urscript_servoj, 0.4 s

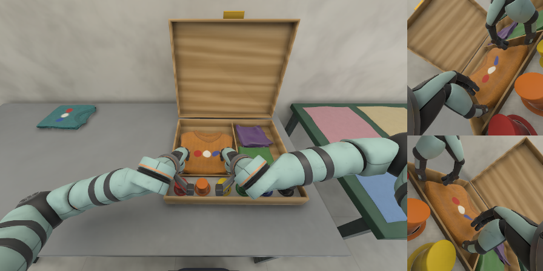R joints 83 53 -84 132 54 -97 122, 467 -76 65, 21 0 -98, 95 23 21, 34, tips 13 16 104, 18 62 105, 3 63 105. L joints 52 40 -50 130 52 -112 98, 469 68 65, 21 0 -98, -95 25 -21, 33, tips 13 -16 104, 18 -62 105, 3 -62 105. Torso joints 189. Base. Head 0 35. Camera 182 0 508, 69 0 -72, 0 -100 0
servoj([1.4456, 0.9300, -1.4600, 2.3052, 0.9408, -1.6989, 2.1300]) # right
rq_move(148) # right
set_thumb([0.013, 0.016, 0.104]) # right
set_index([0.018, 0.062, 0.105]) # right
set_middle([0.003, 0.063, 0.105]) # right
servoj([0.9110, 0.6897, -0.8797, 2.2748, 0.9024, -1.9604, 1.7031]) # left
rq_move(149) # left
set_thumb([0.013, -0.016, 0.104]) # left
set_index([0.018, -0.062, 0.105]) # left
set_middle([0.003, -0.062, 0.105]) # left
set_torso([0.189])
set_base([0.000, 0.000, 0.0000])
set_head([0.0006, 0.6121])

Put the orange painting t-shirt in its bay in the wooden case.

servoj([1.5022, 0.9499, -1.4511, 2.3307, 1.0117, -1.7112, 2.1413]) # right
rq_move(147) # right
set_thumb([0.013, 0.015, 0.104]) # right
servoj([0.9402, 0.6829, -0.8428, 2.2991, 0.9883, -2.0386, 1.7324]) # left
rq_move(150) # left
set_base([0.000, 0.000, -0.0002])
set_head([0.0031, 0.6122])
